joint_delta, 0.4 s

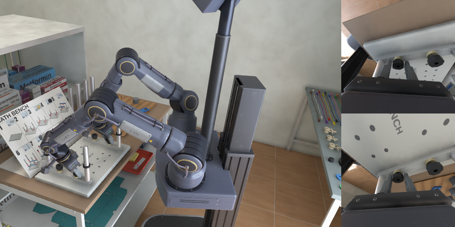R joints -29 61 -38 98 -5 47 -41, 427 -230 785, -25 -31 -92, 77 -63 0, 33. L joints -13 67 -10 71 11 58 55, 522 33 784, -26 -30 -92, 77 -64 0, 36. Torso joints 503. Base. Camera 188 979 1618, -5 -88 -47, -100 1 8

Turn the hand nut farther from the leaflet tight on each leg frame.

R590501473423706630768493 L464592539333316703154490 B500500500
